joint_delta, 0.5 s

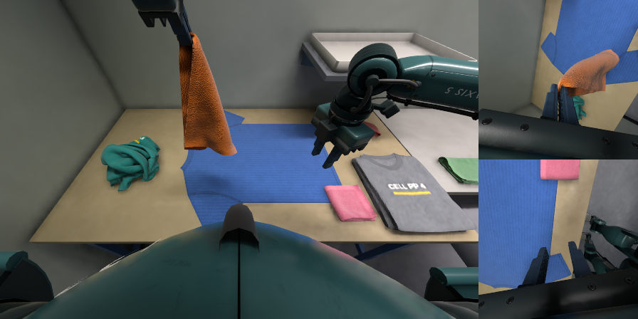R joints 99 55 -94 121 -84 90 -45, 385 -208 1100, 1 -1 -100, -94 -35 0, 34. L joints 119 32 -79 106 87 -98 -17, 467 95 1335, 57 -1 -82, -82 0 -57, 4. Torso joints 499. Base. Head 0 50. Camera 106 0 1423, 64 0 -77, 0 -100 0

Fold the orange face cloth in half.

R499500499501499499500500 L490453447400589452450496 T501 B500500500
